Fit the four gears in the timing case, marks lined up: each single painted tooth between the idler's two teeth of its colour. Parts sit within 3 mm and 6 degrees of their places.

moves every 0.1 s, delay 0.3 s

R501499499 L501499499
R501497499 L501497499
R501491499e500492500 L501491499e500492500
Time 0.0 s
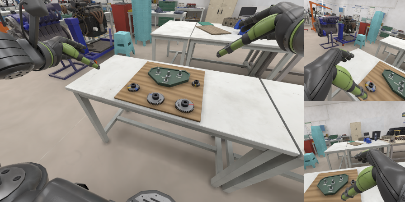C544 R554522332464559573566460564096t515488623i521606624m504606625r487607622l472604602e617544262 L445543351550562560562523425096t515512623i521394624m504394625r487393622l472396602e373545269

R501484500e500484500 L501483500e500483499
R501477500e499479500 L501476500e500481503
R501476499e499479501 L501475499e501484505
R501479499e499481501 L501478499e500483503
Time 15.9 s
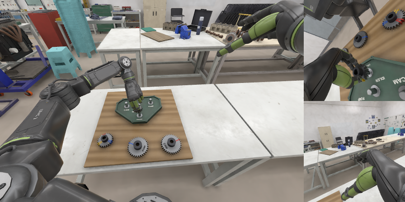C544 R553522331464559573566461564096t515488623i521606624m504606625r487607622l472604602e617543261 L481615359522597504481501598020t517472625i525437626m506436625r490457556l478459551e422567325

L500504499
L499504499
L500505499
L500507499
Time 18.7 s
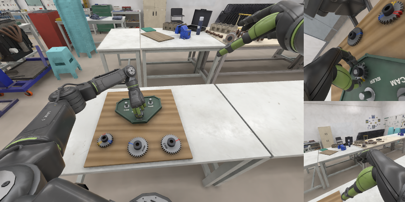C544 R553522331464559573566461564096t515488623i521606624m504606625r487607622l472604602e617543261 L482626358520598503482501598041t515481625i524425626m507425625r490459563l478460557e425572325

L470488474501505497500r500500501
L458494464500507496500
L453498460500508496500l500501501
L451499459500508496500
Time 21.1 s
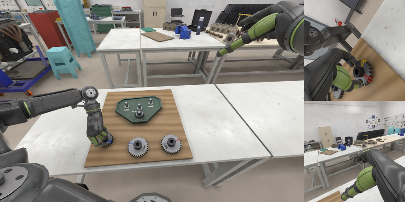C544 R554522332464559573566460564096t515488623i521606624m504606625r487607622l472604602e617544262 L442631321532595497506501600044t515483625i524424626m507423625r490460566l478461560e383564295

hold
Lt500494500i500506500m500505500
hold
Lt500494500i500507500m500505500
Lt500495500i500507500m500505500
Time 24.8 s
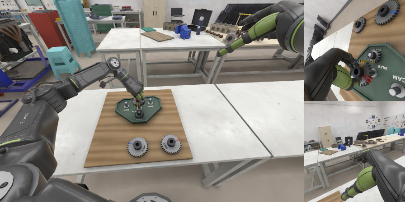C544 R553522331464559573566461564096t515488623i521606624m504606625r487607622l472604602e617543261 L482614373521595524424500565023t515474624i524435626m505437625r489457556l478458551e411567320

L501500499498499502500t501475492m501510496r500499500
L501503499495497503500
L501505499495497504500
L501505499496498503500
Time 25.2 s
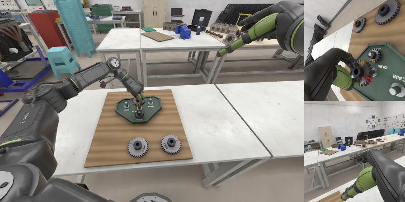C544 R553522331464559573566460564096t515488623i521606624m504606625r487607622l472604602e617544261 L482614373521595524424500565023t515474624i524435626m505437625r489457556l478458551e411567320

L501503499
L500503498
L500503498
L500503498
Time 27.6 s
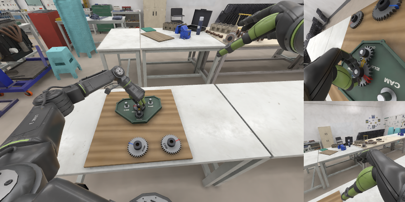C544 R553522331464559573566461564096t515488623i521606624m504606625r487607622l472604602e617544261 L482627373515597518420501560023t515474624i524435626m507437625r490457556l478458551e415572321

hold
hold
L500499499t501485496i498509497m500505498
Lt500499500i500501500m500501500
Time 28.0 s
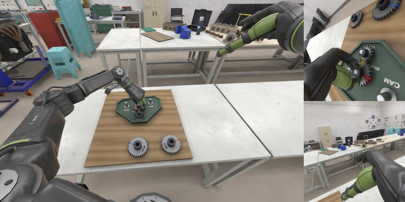C544 R553522331464559573566460564096t515488623i521606624m504606625r487607622l472604602e617544261 L482627373515597518420501560023t515475624i524435626m506437625r490457556l478458551e415572321

Lt500502500i500498500m500498500
Lt500504500i500496500m500496500
Lt500508500i500489500m500489500r500501502l500501501
Lt500509500i499488499m500487500r500502503l501502503
Lt500504500i499493499m500491500r501503504l501502505
Lr500501506l500500504
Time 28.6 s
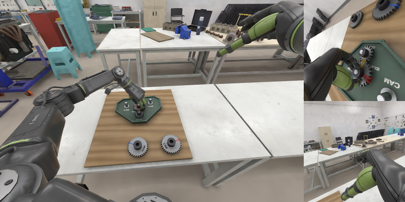C544 R553522331464559573566460564096t515488623i521606624m504606625r487607622l472604602e617544261 L482627373515597518420501560029t515477624i524433626m506435625r490457556l478458551e415572321

Lt500498500i500501500r500500504l500500502
Lr500500502l500500502
L501496498r500500502
L501488498r500500502
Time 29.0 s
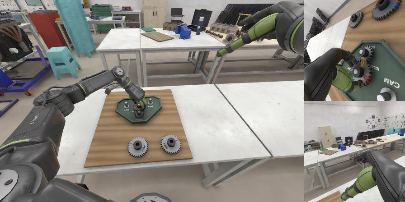C544 R553522331464559573566461564096t515488623i521606624m504606625r487607622l472604602e617544261 L482627373515597518420501560046t515484624i523423625m506423625r490460561l478460555e415572321

L505480492501498500500r500500502l501500502e493490499
L514475479501495499500r500500502e485488495
L524477465501492499500
L531486454502491499500
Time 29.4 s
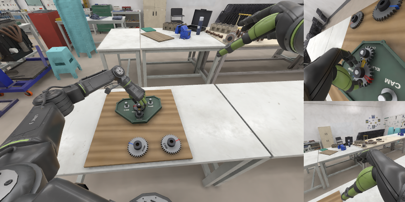C544 R553522331464559573566461564096t515488623i521606624m504606625r487607622l472604602e617544261 L482625373515597518420501560044t515483624i524423625m506423625r490459564l478460557e415571321

L536494449503490499500
L538498447502490498500
L538499446502490498500
L537500446502490499500e507499505
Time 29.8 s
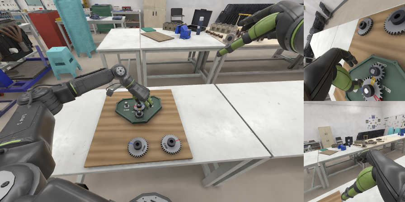C544 R553522331464559573566460564096t515488623i521606624m504606625r487607622l472604602e617544261 L491617360513597522414500551044t515483624i524423625m506423625r490459566l479460559e407567318

L537502446502490499500e516500510
L537504447502490499500
L532507454501491499500
L522510468501493499500
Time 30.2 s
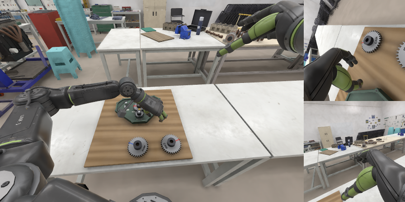C544 R554522331464559573566461564096t515488623i521606624m504606625r487607622l472604602e617544262 L507616338510595528407499538044t515483624i524423625m506423625r490459566l479460559e407567318

L513510482501496499500
L505505492
L500500498500499500500
hold
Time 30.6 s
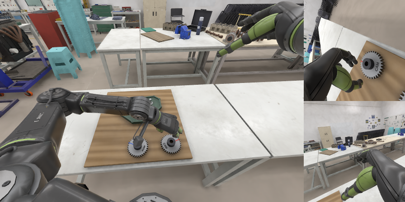C544 R553522331464559573566461564096t515488623i521606624m504606625r487607622l472604602e616544262 L519620319508595532403499525044t515483624i524423625m506423625r490459566l479460559e418572323

hold
L503505498t500504500i500496500m500496500
L505511496
L507515494500501500500i500497500m500497500
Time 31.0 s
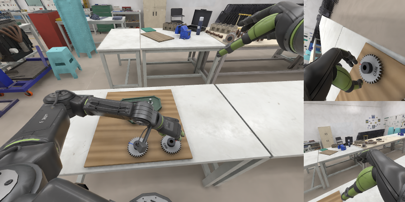C544 R554522331464559573566461564096t515488623i521606624m504606625r487607622l472604602e617544262 L521621317507594532403500523044t515483624i524423625m506423625r490459566l479460559e420574323

L507515495
L504514497
L501512498
L499509499
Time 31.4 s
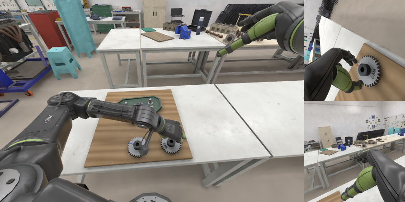C544 R554522331464559573566461564096t515488623i521606624m504606625r487607622l472604602e617544262 L523626316508594532403500524051t515486624i524420625m506420625r490459566l479460559e423578323

L499505499
hold
L500500499
hold
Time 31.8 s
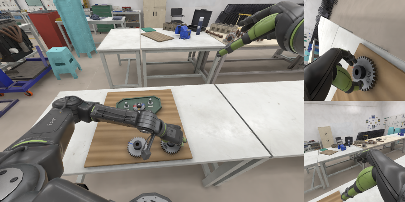C544 R554522331464559573566461564096t515488623i521606624m504606625r487607622l472604602e617544262 L524631315508594532403500524052t515486624i524420625m506420625r490459566l479460559e423581322

hold
Lt500494500i500505500m500505500
hold
L500499500i500505500m500505500
Lt500496500i500505500m500505500
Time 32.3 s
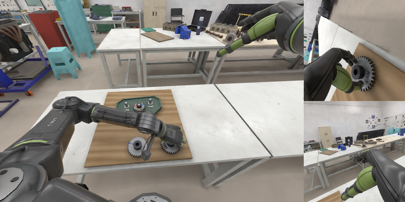C544 R554522331464559573566461564096t515488623i521606624m504606625r487607622l472604602e617544262 L524632315508594532403500524050t515486624i524421625m506421625r490459566l479460559e423581322

Lt500497500i500505500m500505500
Lt500501500i500505500m500505500
Li500505500m500505500
Li500505500m500505500
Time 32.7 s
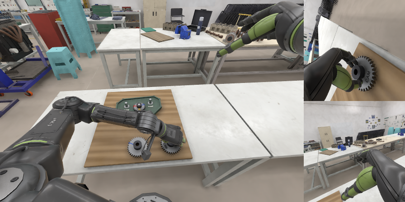C544 R554522331464559573566461564096t515488623i521606624m504606625r487607622l472604602e617544262 L524631315508594532403500524038t515480624i524427625m506428625r490459566l479460559e423581322

Li500500499m500505500
Lt500498500i500501500m500501500
Lt501485497i499508498m500506497r500500499l500500499
Lt502471493i498515497m499512495r500500497l500500497
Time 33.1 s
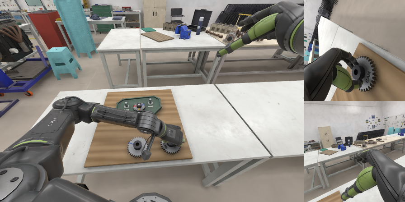C544 R554522331464559573566461564096t515488623i521606624m504606625r487607622l472604602e617544262 L524631315508594532403500524036t515482624i524431626m506432625r490459566l479460559e423581322

R499499499 Lt502469491i498516496m499514494
L499498499t503468490i498518495m499516494r500500497
L500496499t503468490r500500497l501499498
L500492498t503466489i498520494m500517493l501499498
L499486499501501499500t504464487i497520493m500517492r500500497l501499498
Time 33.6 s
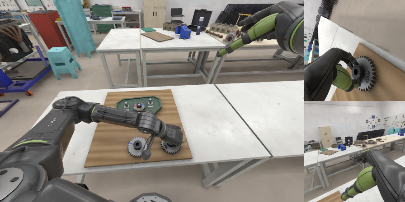C544 R554522331464559573566461564096t515488623i521606624m504606625r487607622l472604602e617544262 L524631315508594532403500524031t515478624i524431626m506433625r490459563l479460556e423581322

L494474505501504499500t503464487l500500498
L486465512500506500500r500499497l500500498
L474463523500509500500
L464469533500511499500m499516493r500499498l500499498
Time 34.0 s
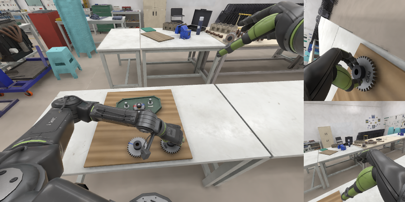C544 R553522331464559573566461564096t515488623i521606624m504606625r487607622l472604602e616544261 L523627316509594532404500527031t517479624i524432626m506434625r490459560l479459554e421578322

L457478541500511499500
L455486542500511500500t501464487r499499498
L455491542501512500500
L456494542501512500500
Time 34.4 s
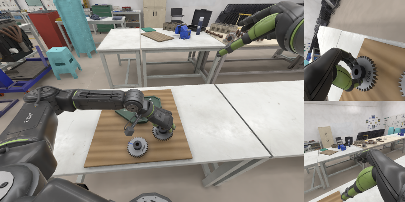C544 R553522331464559573566461564096t515488623i521606624m504606625r487607622l472604602e617544261 L512616327513594530408500539031t517479624i523432626m506434625r490458557l479459552e411568320

L456496541501512501500
L456496541500512501500e498497499
L456496541500512501500
L456495541501512500500
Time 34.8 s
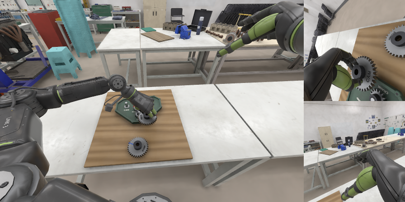C544 R553522331464559573566461564096t515488623i521606624m504606625r487607622l472604602e617544261 L490614348519594528417500556030t516479624i523432626m505434625r490458556l478458551e399565312

L457496540501513500500
L459496538501512501500
L468496530501509501500
L479496520500506501500
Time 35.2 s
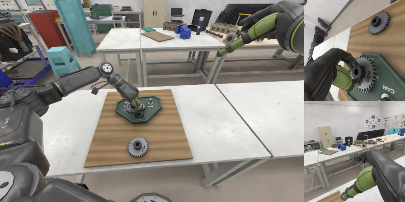C544 R553522331464559573566461564096t515488623i521606624m504606625r487607622l472604602e617544261 L474614365524594524427501568030t516479624i523432626m505434625r490458556l478458551e400565313

L490495509
L498495501501501502500t500464486r500499500e505496504
Le501496501
hold
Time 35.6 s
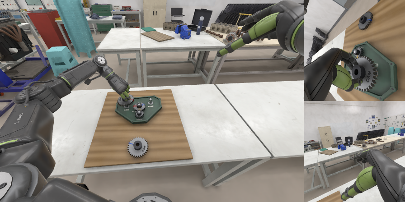C544 R554522331464559573566461564096t515488623i521606624m504606625r487607622l472604602e617543261 L462614377527594521435502576030t516479624i523432625m505435625r490458556l478458551e408565318

hold
L501498498499501502500
L502501498498501503500
L502503498498501503500
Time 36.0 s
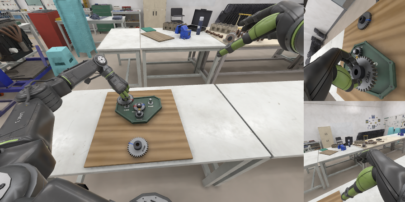C544 R554522331464559573566460564096t515488623i521606624m504606625r487607622l472604602e617544261 L461614377525594521436500577030t514478624i523432625m505434625r490457556l478458551e409564319

L501503497498501502500
L501502497
L501501498
L501501498
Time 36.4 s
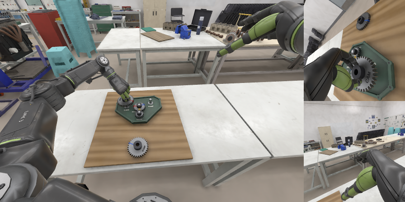C544 R554522331464559573566461564096t515488623i521606624m504606625r487607622l472604602e617544261 L461617377522596518437500578030t514478624i523432625m505434625r490457556l478458551e412565320

L500501498
L500502498
L501502498
L501502498
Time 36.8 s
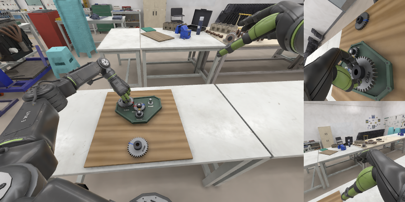C544 R553522331464559573566461564096t515488623i521606624m504606625r487607622l472604602e617544261 L462619377522596517437501578030t514478624i523432625m505434625r490457556l478458551e412566321

L500500498
L500498498
hold
hold
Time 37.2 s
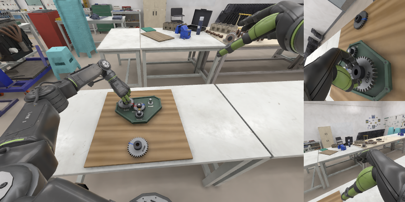C544 R553522331464559573566460564096t515488623i521606624m504606625r487607622l472604602e617544261 L462622377522596517437501578030t514478624i523432625m505434625r490457556l478458551e413567321

Lt503464487i498521493m500516494
hold
hold
L501495498
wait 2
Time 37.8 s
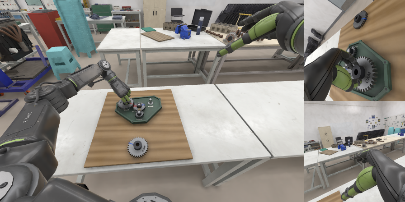C544 R554522331464559573566461564096t515488623i521606624m504606625r487607622l472604602e617544261 L462622377522596517437501578030t514478624i524432626m505434626r490457556l478458551e413567321

hold
L500497498500498500500
L500498498500496500500
L500499498
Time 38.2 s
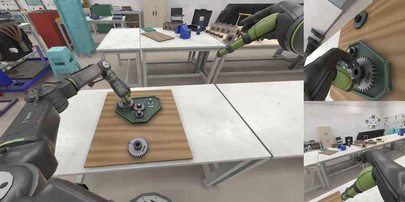C544 R554522331464559573566461564096t515488623i521606624m504606625r487607622l472604602e617544261 L462622377522596517437501578030t514478624i524432626m506434626r490457556l478458551e413567321

L501500498
L501501498t505464487
L501502498
L501502498
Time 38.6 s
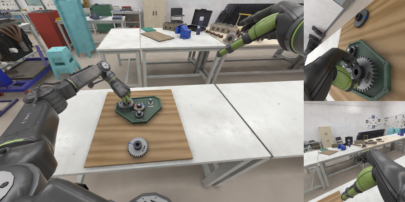C544 R553522331464559573566460564096t515488623i521606624m504606625r487607622l472604602e617544261 L462623377522596518434501576030t514478624i524432626m506434626r490457556l478458551e412568320

L500502498
L500501498
L500499498
L500497498
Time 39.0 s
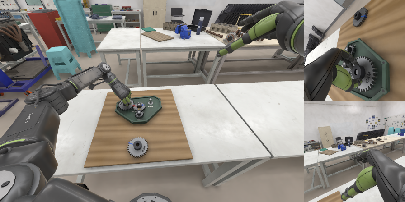C544 R553522331464559573566461564096t515488623i521606624m504606625r487607622l472604602e617544261 L462626377522596518434501576030t515479624i524432626m506434626r490457556l478458551e412569320

hold
hold
L501499498t502481495i498511497m500508497
Lt500501500i500501500m500501500
Lt500502500i500498500m500498500
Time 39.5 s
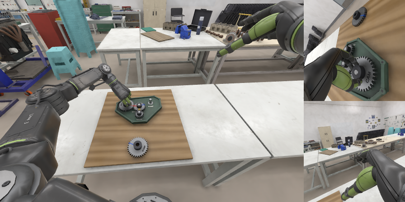C544 R553522331464559573566461564096t515488623i521606624m504606625r487607622l472604602e617544261 L462627377522596518435501576030t515479624i524432626m506434626r490457556l478458551e412569320

Lt500503500i500496500m500495500
Lt500507500i500489500m500487500r500501502l500501501
Lt500509500i500489500m500487500r500502504l501503503
Lt500505500r500501503l501502505
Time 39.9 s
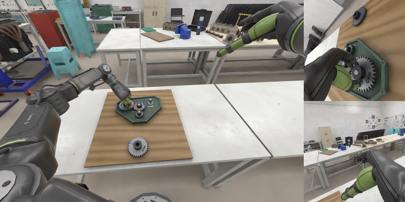C544 R553522331464559573566460564096t515488623i521606624m504606625r487607622l472604602e617544261 L462627377522596518434501576036t515482624i524430626m506432626r490457556l478458551e412570320

Lt500501500i500497500r500501506
Lt500498500l500500502
Lt500498500m501500500r500501505l500500502
L500495498r500500502
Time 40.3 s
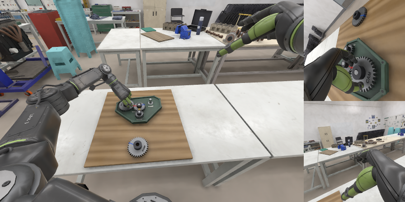C544 R553522331464559573566460564096t515488623i521606624m504606625r487607622l472604602e617544261 L462627377522596518435501576055t515489624i524419626m506420626r490459560l479461555e412569320

L500487498r500500502l500500502e499493502
L503480490500502500500e492488498
L508475475501506500500l500500502e483491492
L512478460501508500500e476493486
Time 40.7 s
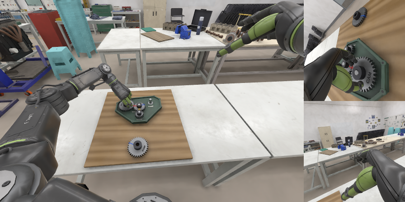C544 R553522331464559573566461564096t515488623i521606624m504606625r487607622l472604602e617544261 L462626377522596518434501575053t515487624i524419626m507419626r490460565l478461557e412569320

L516486448500510499500l501500501
L518494442500511499500
L519498441500511499500
L519500440500511499500
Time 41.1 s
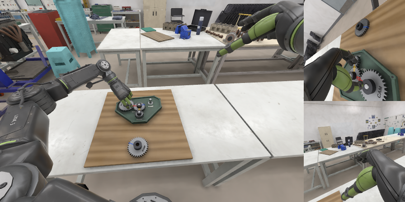C544 R553522331464559573566460564096t515488623i521606624m504606625r487607622l472604602e617544261 L466617361524596517443500582053t515487624i524419626m507419626r490460566l478461559e402565315

L519501440500511499500
L518502441500511499500e491497492
L518504442500511499500
L516507450500510499500
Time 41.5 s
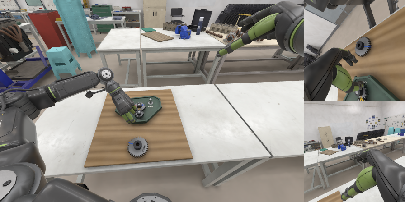C544 R554522331464559573566460564096t515488623i521606624m504606625r487607622l472604602e617544262 L474616336527595514457499590053t515487624i524419626m507419626r490459566l479461559e395565308

L511511465500508499500
L506509481
L503505492499502499500
hold
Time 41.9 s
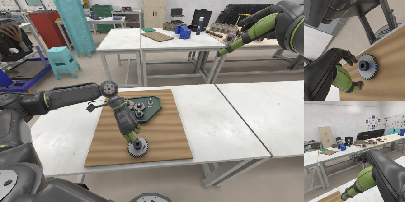C544 R554522332464559573566460564096t515488623i521606624m504606625r487607622l472604602e617544262 L480619316530595511471499596053t515487624i524419626m507419626r490459566l479461559e393565307

L500499499
hold
hold
hold
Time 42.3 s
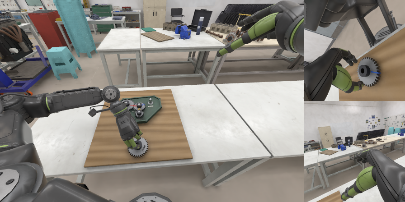C544 R554522332464559573566461564096t515488623i521606624m504606625r487607622l472604602e617544262 L480621314531595509472500596053t515487624i524419626m507419626r490459566l479461559e393566307

L500500500
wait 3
L503505497
L506511496
L508514495
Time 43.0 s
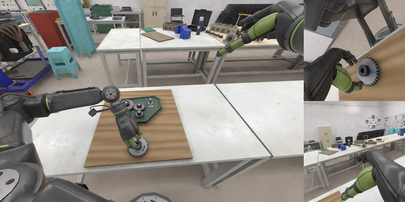C544 R554522332464559573566461564096t515488623i521606624m504606625r487607622l472604602e617544262 L480621314531595509472500596053t515487624i524419626m507419626r490459566l479461559e393566307

L507515496
L504514496
L502512498
L500508499
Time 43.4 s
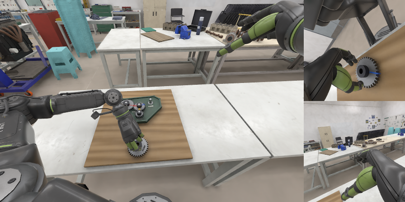C544 R554522332464559573566461564096t515488623i521606624m504606625r487607622l472604602e617544262 L483626313531595509472500596053t515487624i524419626m507419626r490459566l479461559e395569308

L500505499
hold
hold
Li499500500
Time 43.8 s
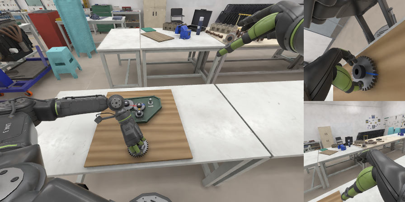C544 R554522332464559573566461564096t515488623i521606624m504606625r487607622l472604602e617544262 L483631312531595509472500596053t515487624i524419626m507419626r490459566l479461559e396571309

hold
Lt500495500i500505500m500506500
hold
Lt500495500i500505500m500506500
L501499500t500496500i500506500m500506500
Lt500496500i500506500m500506500
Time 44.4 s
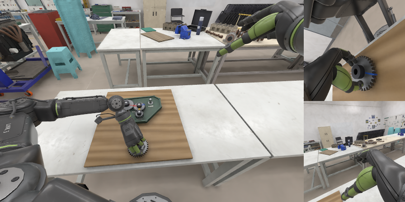C544 R554522332464559573566461564096t515488623i521606624m504606625r487607622l472604602e617544262 L483631312531595509472500596048t515485624i524421626m507422626r490459566l479461559e396571309

Lt500496500i500506500m500506500
L500499499t500496500i500502500m500506500
Lt500494499i500505499m500504499
Lt501480495i499511497m499509496r500500498l500500498
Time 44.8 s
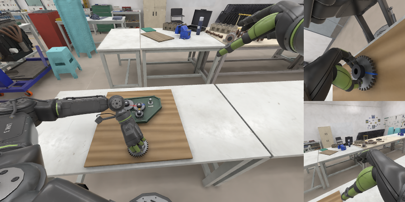C544 R554522332464559573566461564096t515488623i521606624m504606625r487607622l472604602e617544262 L484631312531595509472500596036t515480625i524428626m507430626r490459566l479461559e396571309

Lt503468489i498518495m499515493r500500497
Lt504464487i497519494m499517492l501500497
L500498499t504464487i497521494m500518493r500500497
L500496498r500500497l501499498
L500492498501499500500l500500498
